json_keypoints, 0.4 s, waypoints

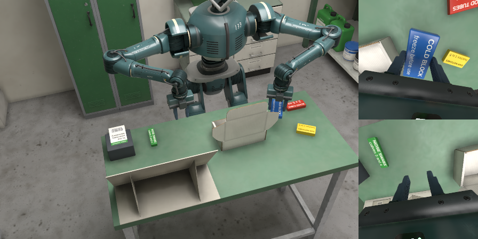R 333 -279 983, 0 0 -100, -1 100 0, 40. L 378 169 934, -1 0 -100, 48 88 -1, 55. Base. Camera 1485 -531 2122, -70 14 -70, 26 96 -6
{"right": {"points": [332.4, -279.6, 1102.7, 333.2, -309.2, 982.6, 332.8, -249.4, 982.8]}, "left": {"points": [379.6, 169.8, 1053.7, 395.8, 202.0, 933.3, 360.0, 136.5, 934.1]}, "base": [0.0, 0.0, 0.000]}

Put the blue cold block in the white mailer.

{"right": {"points": [332.4, -279.8, 1102.8, 333.2, -309.3, 982.7, 332.8, -249.5, 983.0]}, "left": {"points": [381.0, 10.9, 1043.5, 380.4, 45.9, 923.2, 378.5, -25.9, 923.8]}, "base": [-0.1, 0.0, 0.000]}
